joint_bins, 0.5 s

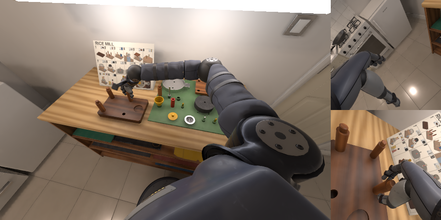R joints 82 37 -91 90 54 -55 50, 647 -130 83, 3 1 -100, 97 24 3, 36, tips 14 21 124, 24 73 126, 7 72 126, -10 40 64, -22 40 56. L joints 63 130 -66 136 76 -52 49, 300 500 200, 0 0 -100, -88 -48 0, 96, tips 15 12 123, 21 -106 124, 4 -106 125, -13 -107 122, -28 -104 102. Torso joints 710. Base. Head -34 52. Camera 113 -42 555, 52 -35 -78, -56 -83 0

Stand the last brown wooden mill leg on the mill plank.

136 130 133 132 136 119 124 107 129 127 129 128 129 128 128 129 128 128 128 129 129 127 131 128 128 128 128 128 128 128 255 128 128 128 128 128 128 128 128 128 128 128 128 128 128 128 128 128 128 128 128 128
